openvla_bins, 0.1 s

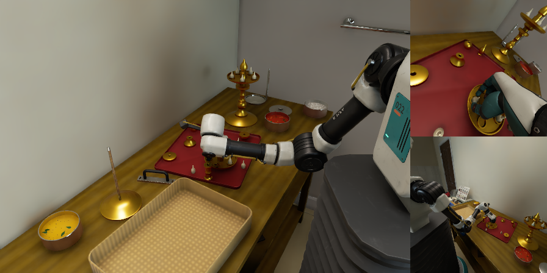R 18 71 1181, -9 83 55, 24 -52 82, 8, tips 15 30 124, 15 64 126, 7 42 72, -10 39 65, -21 39 59. Base. Camera 728, -2 -84 -54

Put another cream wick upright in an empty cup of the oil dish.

131 122 123 128 128 128 29 128 125 128 128 130 128 128 128 128 128 128 128 128 128 128 128 128 128
